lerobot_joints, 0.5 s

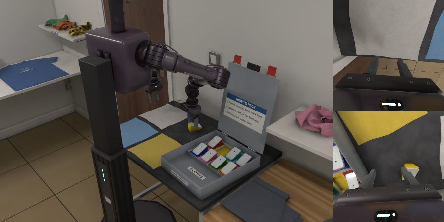R joints 59 44 -95 102 -67 -27 -11, 371 -169 95, -1 0 -100, 42 91 0, 73. L joints 79 38 -121 81 -51 -3 37, 480 248 82, 0 0 -100, -99 13 0, 51. Torso joints 902. Base. Camera -971 -1297 1137, 62 62 -48, 68 -73 -6
{"right_j1.pos": 58.8, "right_j2.pos": 43.9, "right_j3.pos": -95.2, "right_j4.pos": 101.8, "right_j5.pos": -67.0, "right_j6.pos": -27.1, "right_j7.pos": -11.5, "right_grip.pos": 66, "left_j1.pos": 79.3, "left_j2.pos": 38.5, "left_j3.pos": -121.2, "left_j4.pos": 81.0, "left_j5.pos": -51.0, "left_j6.pos": -2.9, "left_j7.pos": 36.7, "left_grip.pos": 46, "t1.pos": 901.6, "forward.pos": 0.0, "left.pos": 0.0, "turn_left.pos": 0.0}

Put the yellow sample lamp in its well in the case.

{"right_j1.pos": 59.2, "right_j2.pos": 27.3, "right_j3.pos": -93.6, "right_j4.pos": 78.4, "right_j5.pos": -66.0, "right_j6.pos": -22.6, "right_j7.pos": -14.6, "right_grip.pos": 66, "left_j1.pos": 79.3, "left_j2.pos": 38.6, "left_j3.pos": -121.2, "left_j4.pos": 81.3, "left_j5.pos": -51.0, "left_j6.pos": -3.0, "left_j7.pos": 36.7, "left_grip.pos": 47, "t1.pos": 901.5, "forward.pos": -0.1, "left.pos": -0.1, "turn_left.pos": 0.0}
